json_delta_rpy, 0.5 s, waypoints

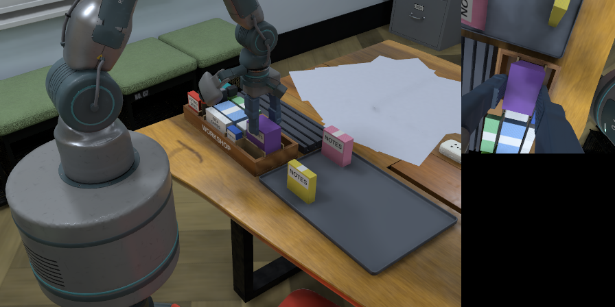R 394 -169 867, 0 1 -100, -93 36 1, 52. Base. Camera -513 -756 1556, 66 48 -58, 57 -82 -3

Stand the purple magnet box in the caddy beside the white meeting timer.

{"arm": {"position": {"x": 0.0, "y": 0.0, "z": -12.0}, "rotation": {"roll": 0.1, "pitch": 0.2, "yaw": 0.0}, "grip": 0.54}, "base": {"forward": 0.1, "left": -0.1, "turn_left": 0.0}}
